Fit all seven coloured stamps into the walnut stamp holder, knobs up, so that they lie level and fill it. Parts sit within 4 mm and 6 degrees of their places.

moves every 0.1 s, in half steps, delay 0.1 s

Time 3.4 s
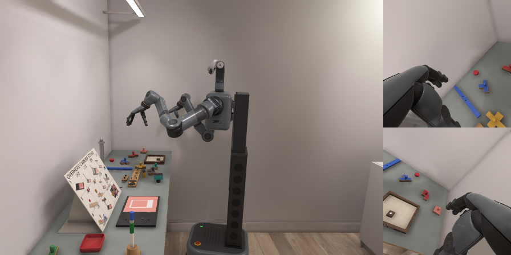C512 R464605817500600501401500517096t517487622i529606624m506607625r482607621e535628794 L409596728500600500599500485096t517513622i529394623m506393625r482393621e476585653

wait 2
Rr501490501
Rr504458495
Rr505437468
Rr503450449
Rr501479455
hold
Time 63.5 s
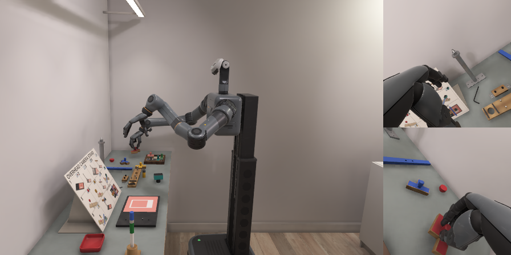C512 R393657800500600501410500456006t517536623i525559624m506559624r486542557e501598807 L421596649500600500599500513096t517513622i529394623m506393625r482393621e507585596

R536486477500460500500t502515495i499492497m500493497
R536488477500462500500
R537490479499462498500
R537490479499462498500
R536490477498462501500
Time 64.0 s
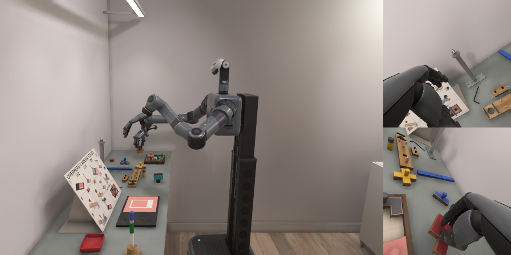C512 R403654793500600501433500426006t517536623i525559624m506559624r486542557e505596810 L421596649500600500599500513096t517513622i529394623m506393625r482393621e507585596

R537492479498462501500
R537492479499462498500
R536492477499462498500
R536492477500460500500e499490507
R536494477500460500500
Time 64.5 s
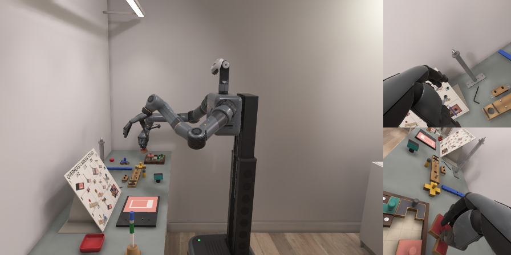C512 R413652787500600500463500407006t517536623i525559624m506559624r486542557e506595812 L421596649500600500599500513096t517513622i529394623m506393625r482393621e507585596

R536496477499462498500
R536498477499464498500
R533500480500466500500
R526504485500472500500
R521506487500478500500
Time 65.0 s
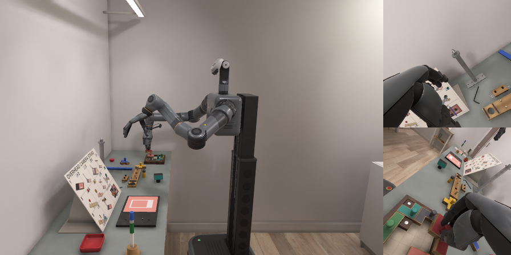C512 R422651782499600500496500400006t517536623i525559624m506559624r486542557e506594813 L421596649500600500599500513096t517513622i529394623m506393625r482393621e507585596

R511506491499486498500
R505506496499492498500
R500504500500496500500
hold
hold
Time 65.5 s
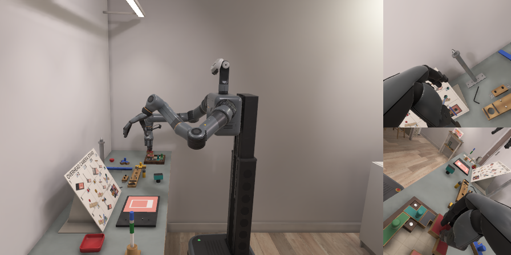C512 R424653780500600500507500400006t517536623i525559624m506559624r486542557e505594812 L421596649500600500599500513096t517513622i529394623m506393625r482393621e507585596

hold
R501508502499498498500
R502518504
R501528502497498499500
R500532500
R500530500500500500500
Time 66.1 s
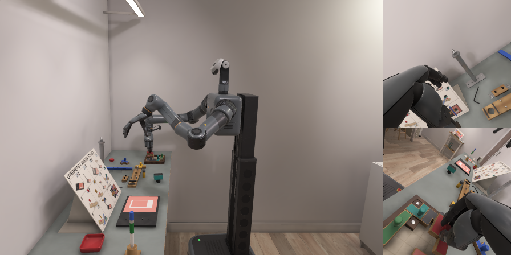C512 R424656781501600499508499400006t517536623i525559624m506559624r486542557e504595811 L421596649500600500599500513096t517513622i529394623m506393625r482393621e507585596

R501526502
R502520499
R502518499
R500516500
R500516500
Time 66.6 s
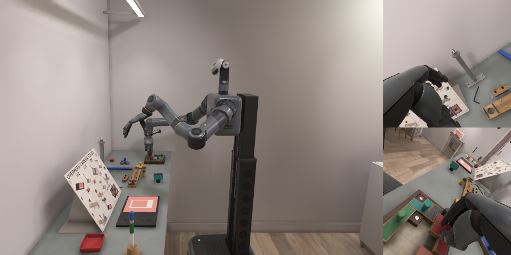C512 R424663781501600499508499400006t517536623i525559624m506559624r486542557e504597809 L421596649500600500599500513096t517513622i529394623m506393625r482393621e507585596

R500514500
R500512500
hold
hold
R500504500
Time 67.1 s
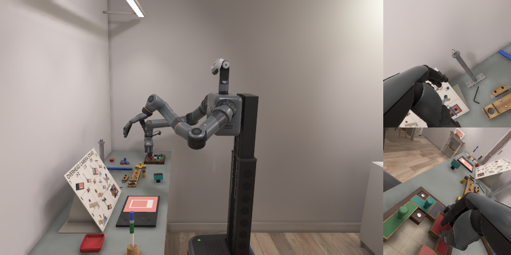C512 R424666781501600499508499400006t517536623i525559624m506559624r486542557e503598807 L421596649500600500599500513096t517513622i529394623m506393625r482393621e507585596

hold
Rt501511497i500494498m500494498
Rt500504499i500498499m500498499
Rt500499500i500501500m500501500
Rt500499500i500501500
Rt500499500i500502500m500502500
R501500502t500498500i500502500m500503500
R500496500t500494500i501506500m500506500r500499501
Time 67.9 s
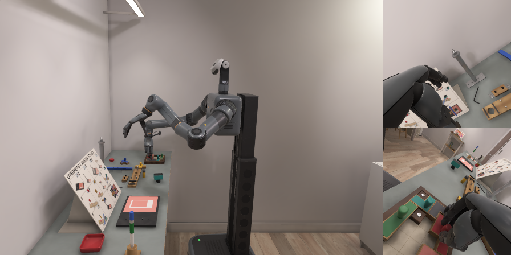C512 R424667781501600499508499400011t517533623i525561624m506561624r486542557e503598807 L421596649500600500599500513096t517513622i529394623m506393625r482393621e507585596

R500488500t500488500i501511500m500512500r500499505
R500480500i501510500m500509500r500498506
R500470500500504500500r500499506
R495462498500510500500r500499505
R482464492500518500500m500501500
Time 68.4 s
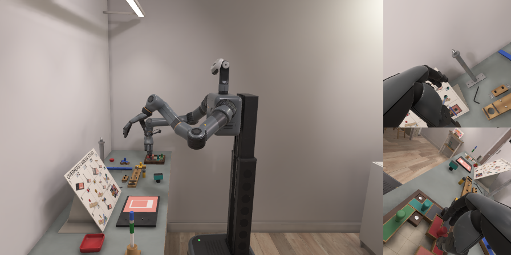C512 R424661781501600499506499400034t516522623i526572624m506573624r487540564e504597809 L421596649500600500599500513096t517513622i529394623m506393625r482393621e507585596

R468470485500526500500t500499500r500500502
R455480479502530499500
R446486474503534501500
R444492473501536502500
R445494475501536502500
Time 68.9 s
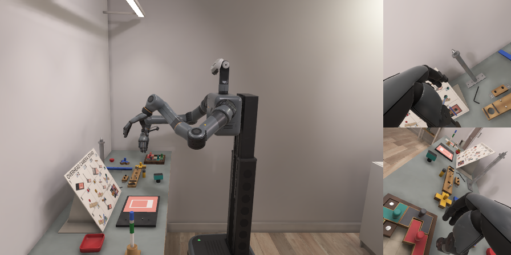C512 R413655776501600500479500402035t516521623i526573624m506573624r487540566e502597808 L421596649500600500599500513096t517513622i529394623m506393625r482393621e507585596

R445494475500536500500
R443494476500536500500e475498480
R443498476501536502500
R443498476501536502500
R444500473500536500500
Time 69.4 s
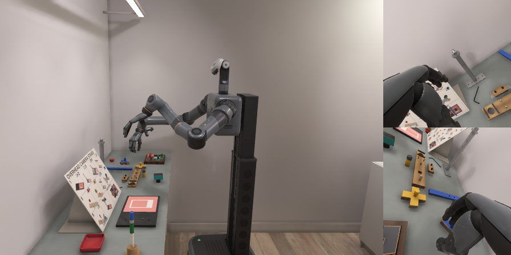C512 R397654769500600500447500415035t516521623i526573624m506573624r487540566e495597802 L421596649500600500599500513096t517513622i529394623m506393625r482393621e507585596

R444500473501536502500
R447502476501534502500
R452504478501530502500
R461508483501524502500
R471510488500520500500
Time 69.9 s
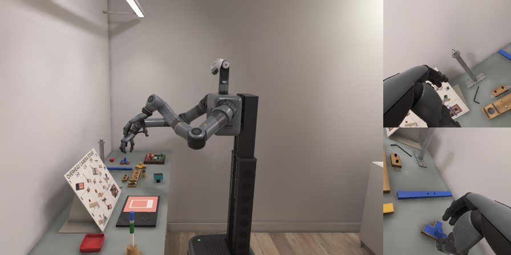C512 R383655763500600500424500435035t516521623i526573624m506573624r487540566e488598793 L421596649500600500599500513096t517513622i529394623m506393625r482393621e507585596

R484510493500514500500
R493508499501508502500
R499506498
hold
hold
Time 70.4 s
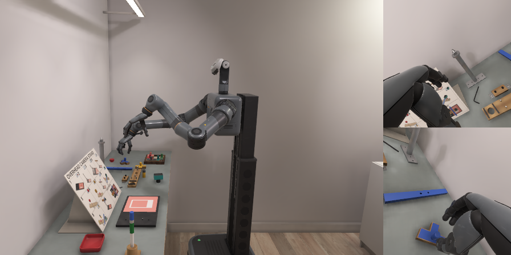C512 R380657762500600500418500442035t516521623i526573624m506573624r487540566e485598789 L421596649500600500599500513096t517513622i529394623m506393625r482393621e507585596

hold
R501512502t500505500i500496500m500496500
R502526504t500511500i499490500m500490500
R501538502t500511500i499489500m500489500
R500542500t500510500i499489500m500489500
R500536500502500499500t501502500i500499500m500499500
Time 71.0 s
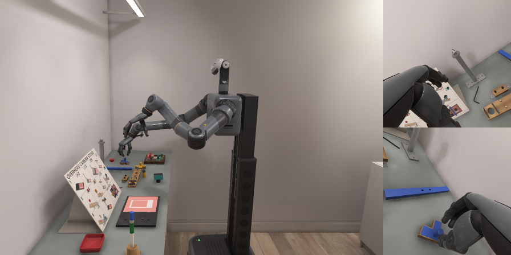C512 R380662762500600500418500442018t516530623i525564624m506565624r487540566e485599788 L421596649500600500599500513096t517513622i529394623m506393625r482393621e507585596

R501526502t502513496i500494498m500495498r500500498
R500516500t500502500i500498500m500499500r500500501
Rt501511496i499492498m500493498r500500499
Rt502522491i499488496m500488495r500500497
Rt503526488i499486494m500487494r500500497
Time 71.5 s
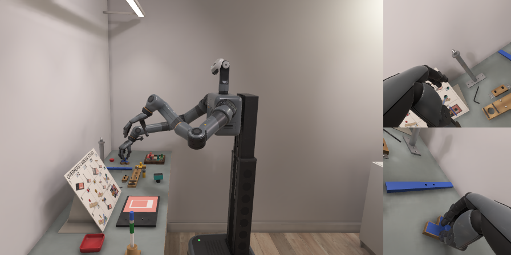C512 R380668762500600500418500442008t517535623i525559624m506560624r487540566e484600785 L421596649500600500599500513096t517513622i529394623m506393625r482393621e507585596

Rt503523490i499488495r500500497
Rt503522491i499489496r500500497
Rt502520492i499490496m500488495
Rt502519492m500489495r500500497
Rt502517493i499491497m500490496
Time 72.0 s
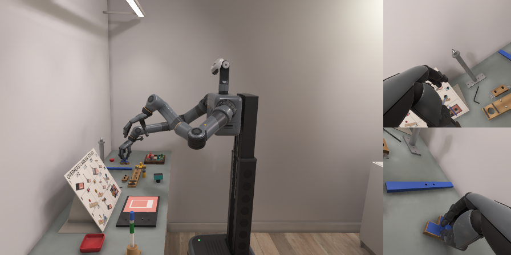C512 R380668762500600500418500442005t517537622i524557624m506560624r487540561e484600785 L421596649500600500599500513096t517513622i529394623m506393625r482393621e507585596

Rt502516494i499492497r500501497
hold
Rt501515494m500491496
R500500500t501514495i499493497r500501499
R500488500
R503470501500498500500t502515495r500502499
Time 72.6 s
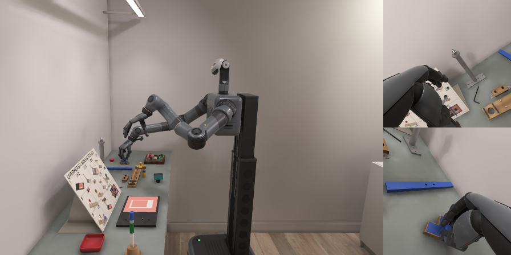C512 R380668762500600500418500442006t517536622i524557624m506560624r487541557e484600785 L421596649500600500599500513096t517513622i529394623m506393625r482393621e507585596

R512454508498490501500t502516494
R526446517498482501500
R547448531500478500500
R563454544500474500500t502518493i499491497m500490495
R577464551499472498500
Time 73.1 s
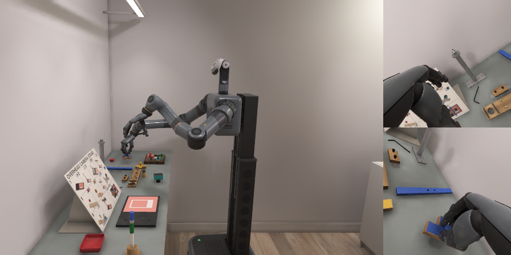C512 R385656766500600500425500434006t517536622i524557624m506560624r486543556e489599794 L421596648500600500599500513096t517513622i529394623m506393625r482393621e507585596

R582470553499472498500
R585478556497470499500
R585482556497470499500e560476558
R585486556499470498500t501517494i499492497m500490496
R586490558499470498500
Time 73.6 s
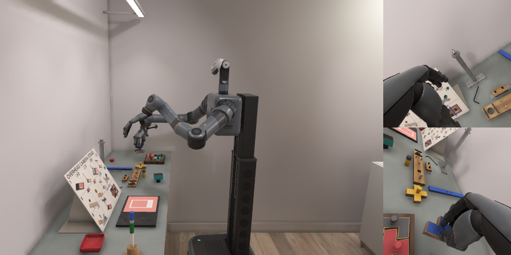C512 R407649780499600500445500416005t517536622i524557624m506560624r486543556e506595811 L421596649500600500599500513096t517513622i529394623m506393625r482393621e507585596

R585496556499472498500
R585498556499472498500t501516494
R580504554500472500500t501515495i499493498
R572510549500476500500
R556516538499480498500t501514495m500491496
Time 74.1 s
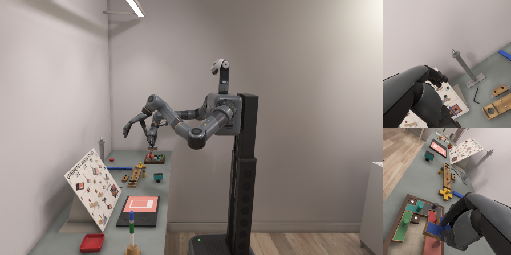C512 R430648794499600501470500405006t517536623i524557624m506560624r486543556e522590821 L421596649500600500599500513096t517513622i529394623m506393625r482393621e507585596

R541520527499484498500i500494497
R523520514499490498500t501513496i500494498
R511516506499494498500t501512496i500495498m500492496
R503510503
Rt501513496
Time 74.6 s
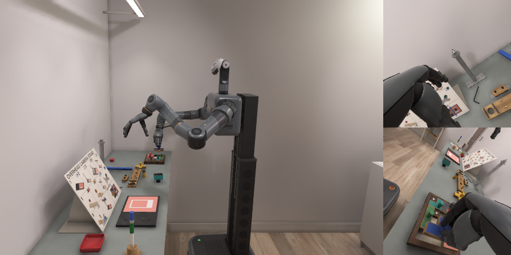C512 R440653801500600500482500402006t517536623i524557624m506560624r486543556e527589822 L421596649500600500599500513096t517513622i529394623m506393625r482393621e507585596

hold
hold
R501506497500498500500
R500516496
R500526496
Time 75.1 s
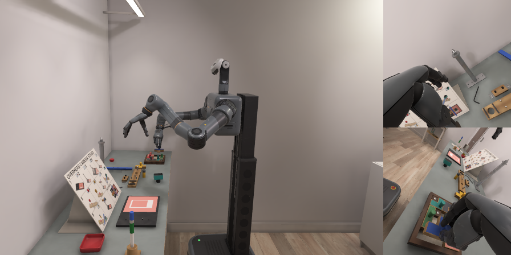C512 R440654800500600500483500401006t517536623i524557624m506560624r486543556e526590822 L421596649500600500599500513096t517513622i529394623m506393625r482393621e507585596

R501532497501500502500
R502532499
R500526500
R500520500
R500518500
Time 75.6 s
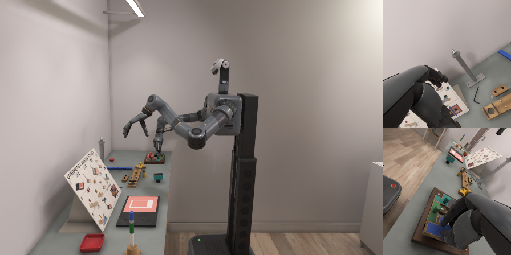C512 R440662800500600500483500401006t517536623i524557624m506560624r486543556e526593820 L421596649500600500599500513096t517513622i529394623m506393625r482393621e507585596

R500516500
R500516500
R502514499
R500510500
R500508500
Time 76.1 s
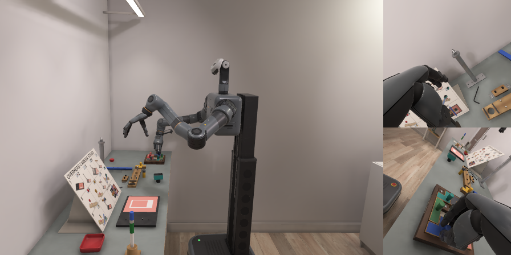C512 R440666800499600500483500401006t517536623i524557624m506560624r486543556e525595819 L421596649500600500599500513096t517513622i529394623m506393625r482393621e507585596

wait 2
Rt501510497i500496499m500494498
Rt500503499i500499499m500498499
Rt500499500i500501500m500501500
R500506500t500499500i500501500m500501500
Rt500499500i500502500m500502500
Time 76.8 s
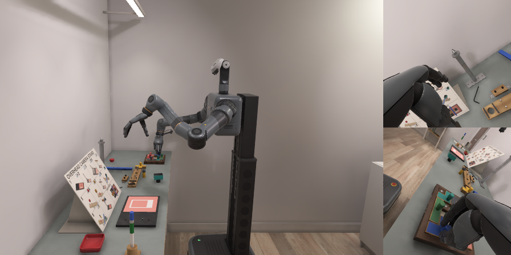C512 R440666800499600500483500401009t517534623i525558624m506561624r486543556e525595819 L421596649500600500599500513096t517513622i529394623m506393625r482393621e507585596

R500498500t500498500i500503500m500502500
R502488499t500494500i501507500m500506500r500499502
R502478499t500488500i501512500m500512500r500498505
R499468498500504500500i501511501m500509501r500497506
R497462493500512500500r500498506
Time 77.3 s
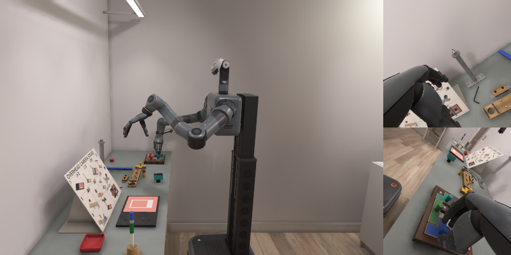C512 R440663800500600500483500401028t517525623i525568624m506571624r487541560e525594819 L421596649500600500599500513096t517513622i529394623m506393625r482393621e507585596

R492466480499520498500r500499505
R486474465499528498500r500500504
R479484454500534500500
R476488447500536500500e510498503
R477492444500538500500
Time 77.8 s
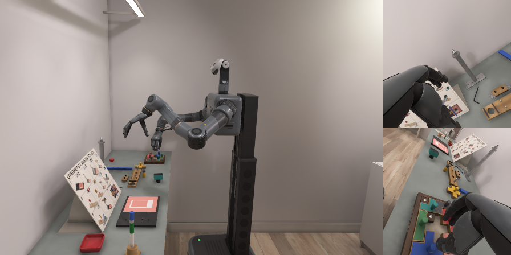C512 R436656792500600500460500408035t517521623i526573625m506573625r487540566e529593821 L421596649500600500599500513096t517513622i529394623m506393625r482393621e507585596

R476492445500538500500
R477494444500538500500
R476496445500538500500
R477496444500538500500
R477496444500538500500
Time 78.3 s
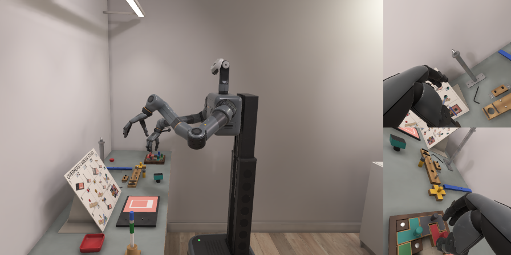C512 R429655777501600500430501428035t517521623i526573625m506573625r487540566e529595820 L421596649500600500599500513096t517513622i529394623m506393625r482393621e507585596

R477498443500540500500
R475498443500538500500
R477498444500538500500
R477498444501538502500
R477500443501538502500
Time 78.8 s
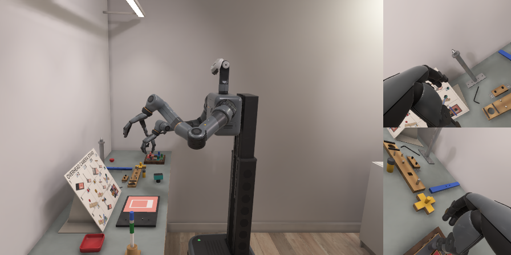C512 R423654761501600500409501458035t517521623i526573625m506573625r487540566e526606811 L421596649500600500599500513096t517513622i529394623m506393625r482393621e507585596

R477500443500538500500
R476500445500538500500
R476502445500538500500
R476504447500536500500
R480504450501534502500
